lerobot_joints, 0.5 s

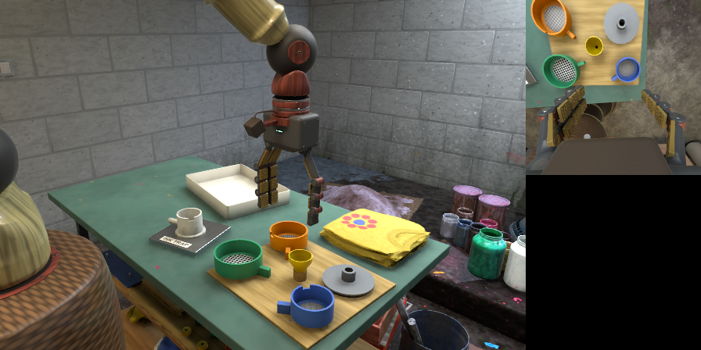R joints 47 4 26 102 0 47 -30, 374 -362 232, 0 0 -100, -29 -96 0, 102. Torso joints 255. Camera -223 -665 539, 81 48 -34, 51 -86 -1
{"j1.pos": 46.7, "j2.pos": 4.1, "j3.pos": 26.4, "j4.pos": 102.2, "j5.pos": 0.1, "j6.pos": 47.4, "j7.pos": -29.9, "grip.pos": 77, "t1.pos": 255.0}

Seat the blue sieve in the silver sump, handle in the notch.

{"j1.pos": 49.8, "j2.pos": 14.7, "j3.pos": 30.8, "j4.pos": 96.9, "j5.pos": 0.3, "j6.pos": 37.5, "j7.pos": -12.9, "grip.pos": 77, "t1.pos": 255.0}
